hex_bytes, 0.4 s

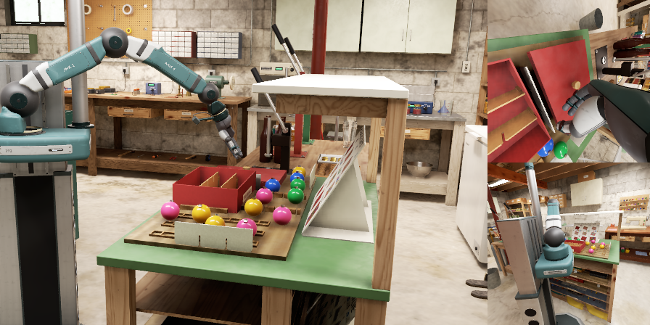R -18 331 1757, 48 75 -45, 15 44 89, 23, tips 15 28 125, 21 66 125, 4 66 125. Base. Camera 1308, 1 20 98, 100 -3 0

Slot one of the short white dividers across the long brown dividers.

87B8648CD800800800C38800800800800800800800800800801800804
